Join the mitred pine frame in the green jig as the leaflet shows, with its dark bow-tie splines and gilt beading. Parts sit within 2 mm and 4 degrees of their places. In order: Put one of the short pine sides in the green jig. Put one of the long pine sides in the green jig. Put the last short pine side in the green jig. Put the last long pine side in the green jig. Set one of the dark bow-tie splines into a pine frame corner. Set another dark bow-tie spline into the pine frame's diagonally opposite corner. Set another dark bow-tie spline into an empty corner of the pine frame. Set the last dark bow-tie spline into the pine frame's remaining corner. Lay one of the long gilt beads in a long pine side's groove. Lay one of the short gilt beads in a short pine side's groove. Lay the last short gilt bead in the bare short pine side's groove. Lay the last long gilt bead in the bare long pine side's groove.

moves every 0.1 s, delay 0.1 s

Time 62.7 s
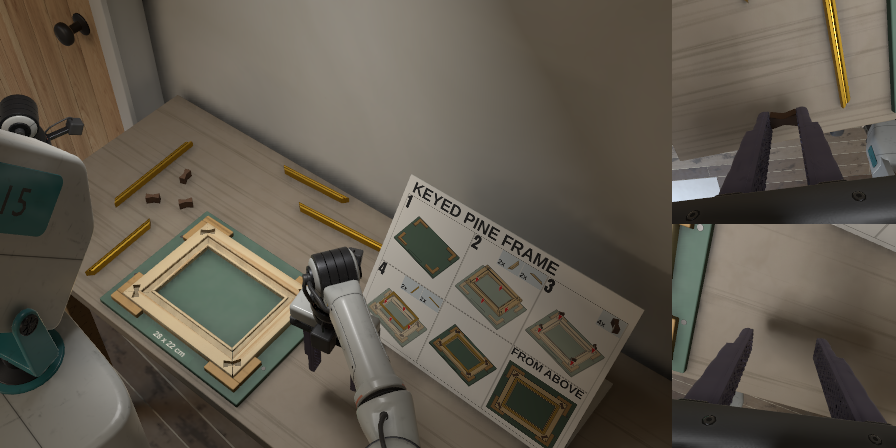C549 R498784420500600500587500451064e515720347 L371785502499600501569501428027e302736479

L549501460499526499500
L549502460499526499500e543474528
L548504462499526499500e549473526
L543507466499523499500e550475520
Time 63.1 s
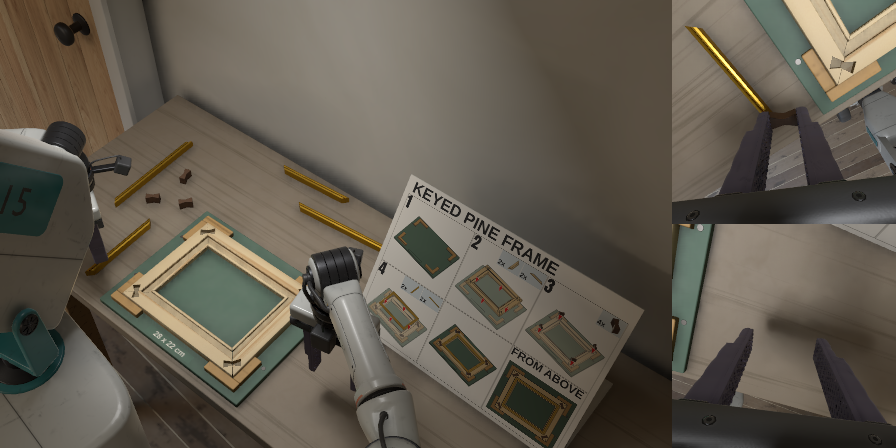C549 R498784420500600500587500451064e515720347 L395785482499600501530501405027e325722495

L530514475498516499500
L516517487499508499500
L507512495499503499500
hold
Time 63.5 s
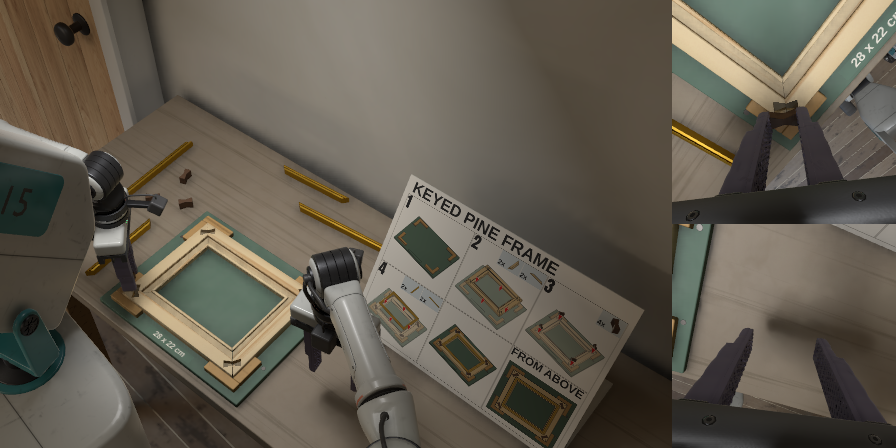C549 R498784420500600500587500451064e515720347 L406791473499600500510500400027e336719499

L501500501500500499500
L500500501
hold
L500501500
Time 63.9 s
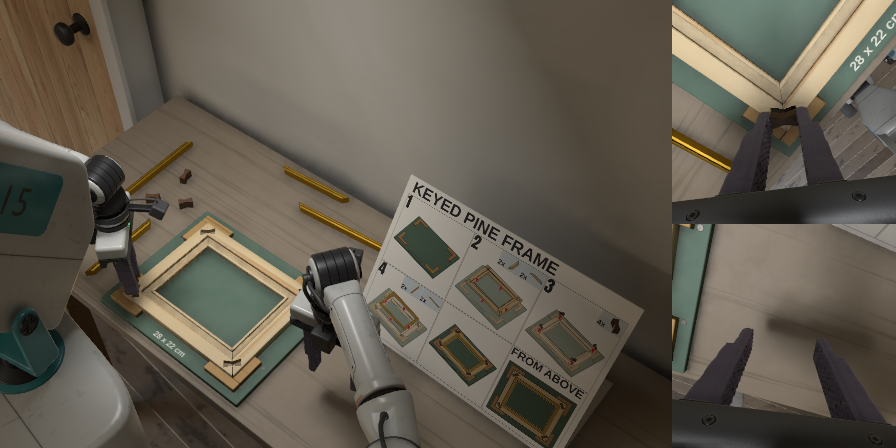C549 R498784420500600500587500451064e515720347 L406791473500600500509500400027e336719499

L500504500
L500507500
L500506500
L500504500
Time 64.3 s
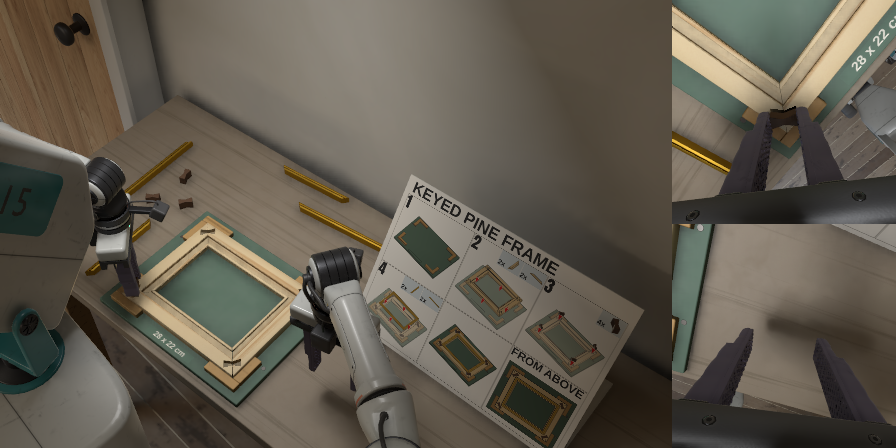C549 R498784420500600500587500451064e515720347 L406793473500600500509500400027e336720499

L500504500
L500504500
L500504500
L500504500
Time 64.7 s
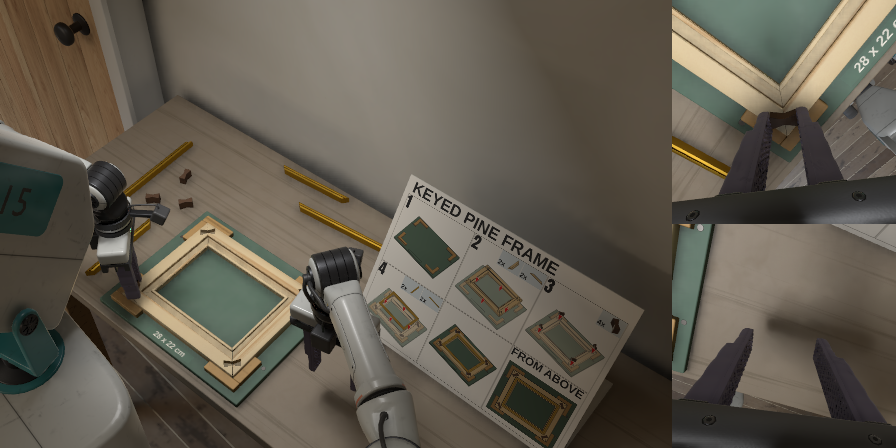C549 R498784420500600500587500451064e515720347 L406795473500600500509500400027e336721499

L500504500
L500503500
L500502500
hold
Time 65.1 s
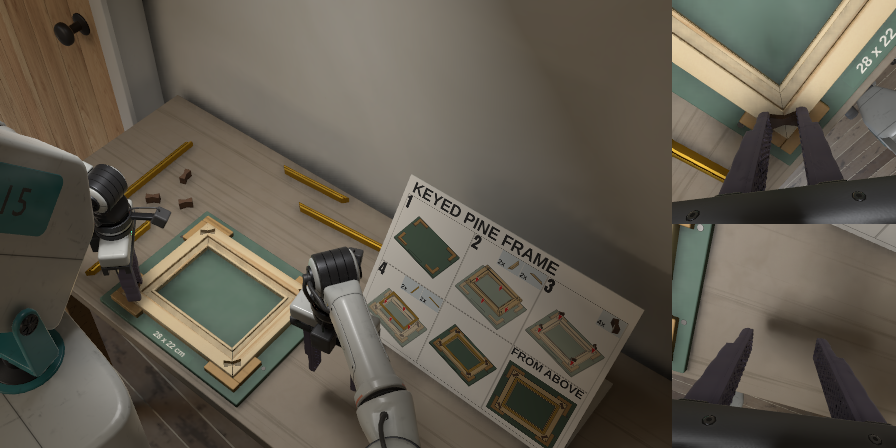C549 R498784420500600500587500451064e515720347 L406796473500600500509500400027e336721499

hold
L500500500
hold
hold
hold
L500500500500500500519
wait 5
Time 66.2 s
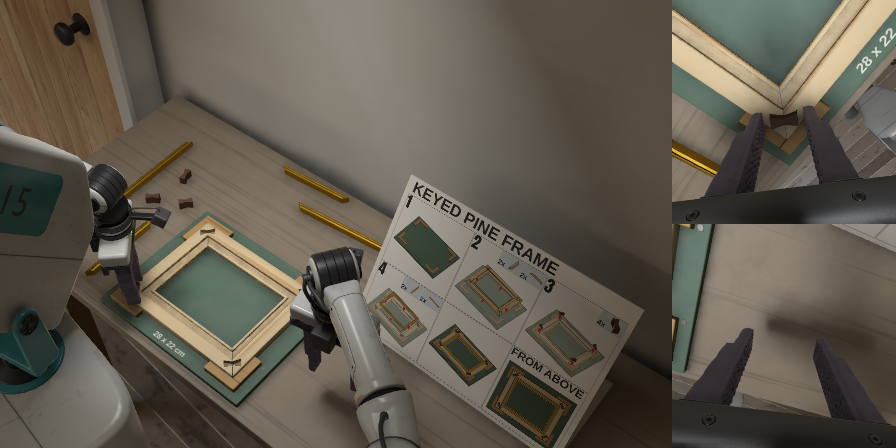C549 R498784420500600500587500451064e515720347 L406796473500600500509500400046e336721499

hold
hold
L500490501
L501481506500501500500
L504481523500504500500
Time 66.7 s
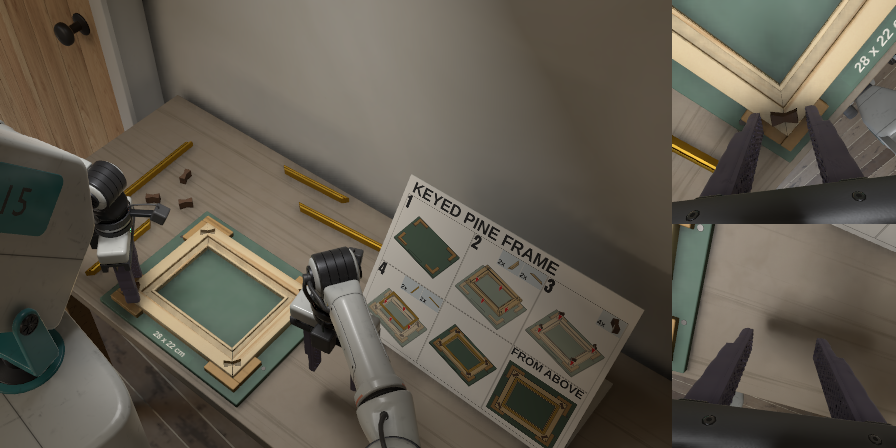C549 R498784420500600500587500451064e515720347 L406792474500600500509500400046e335720499

L507486542500507500500
L508492553500508500500
L509496557500509500500
L509499558501510500500e508497502
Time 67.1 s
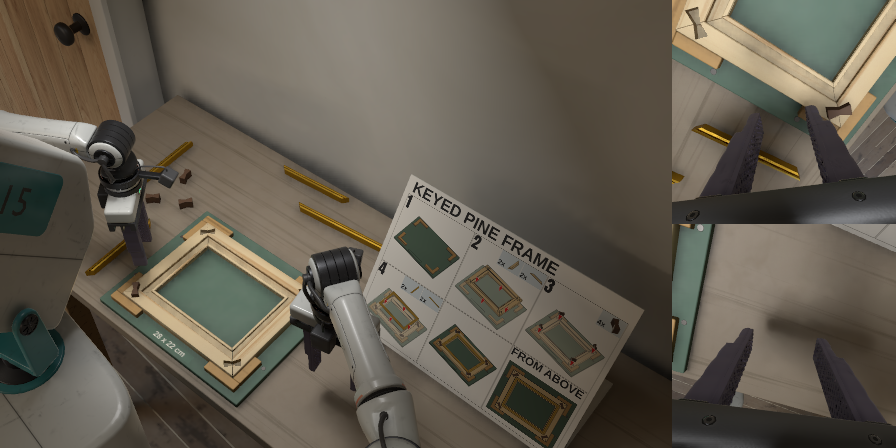C549 R498784420500600500587500451064e515720347 L410787496500600499497499400046e335721499

L509500558501510500500
L510500559501510500500
L509501559501510500500
L509501559502510500500
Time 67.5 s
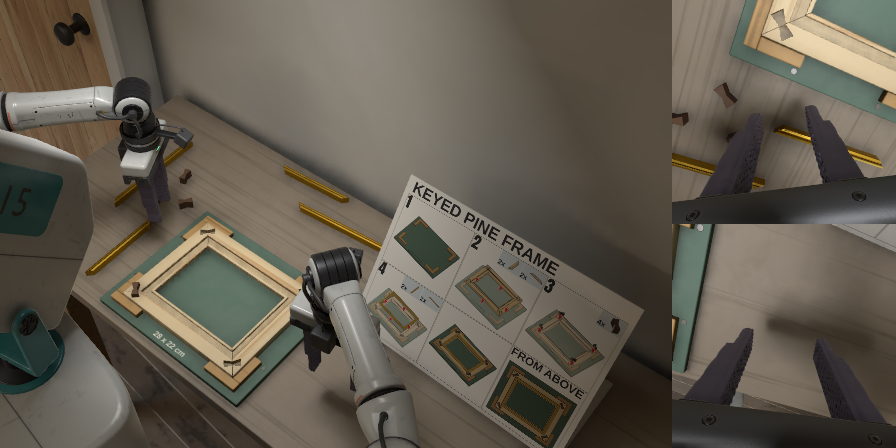C549 R498784420500600500587500451064e515720347 L414787518500600498483498401046e340720500

L509501559502510500500
L510502556501509500500
L509505551501508500500
L506509536502506500500
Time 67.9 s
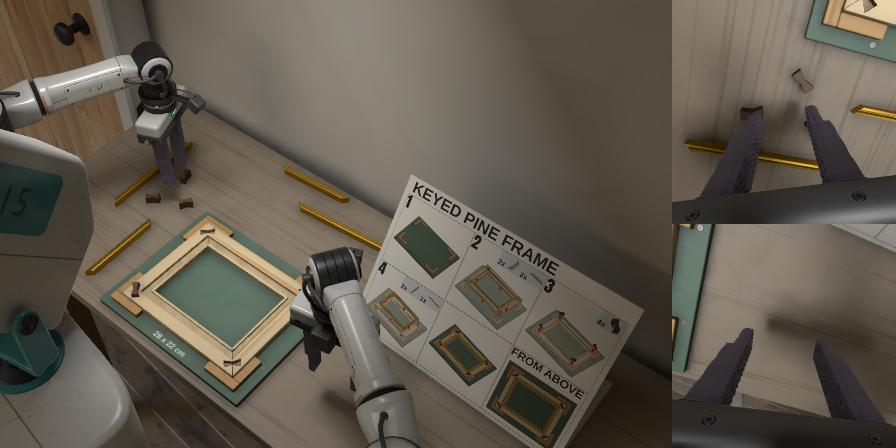C549 R498784420500600500587500451064e515720347 L418788546500600498468498405046e358721502

L504512520502503500500
L502509508
hold
hold
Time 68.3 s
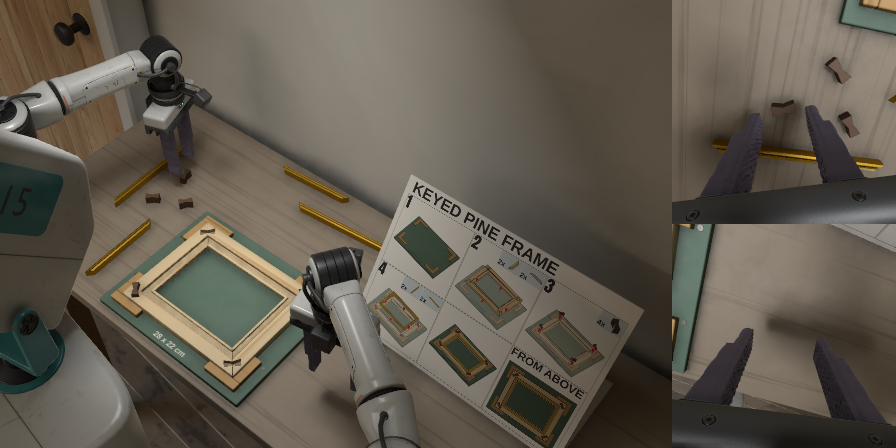C549 R498784420500600500587500451064e515720347 L419792551500600499465499406046e362723502

hold
L500510501
L500520500
L500522500500501500500
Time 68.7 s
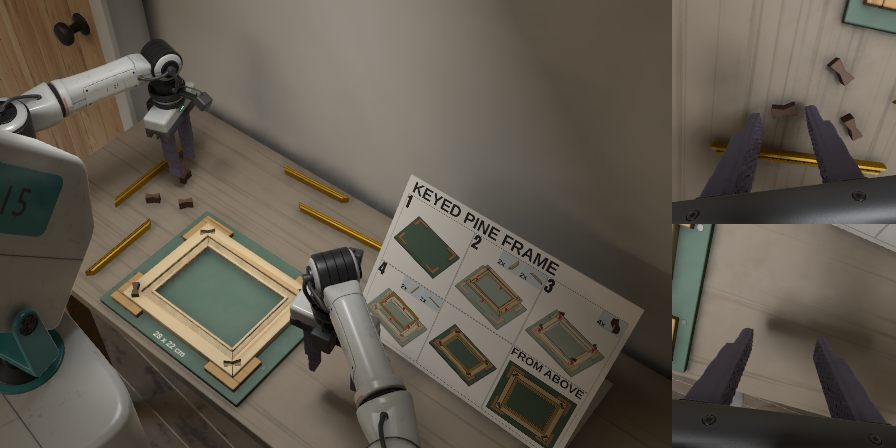C549 R498784420500600500587500451064e515720347 L419795551499600500465500406046e362723503

L500517500
L500509500
L500503500
hold
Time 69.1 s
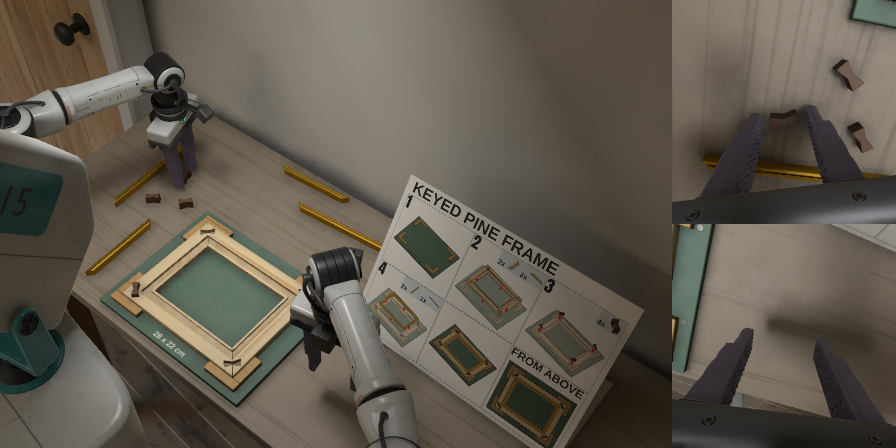C549 R498784420500600500587500451064e515720347 L419801551500600500464500407046e362726503

L500500500500500500460
L500500500500500500460
L500500500500500500460
hold
L500500500500500500460
L500500500500500500473
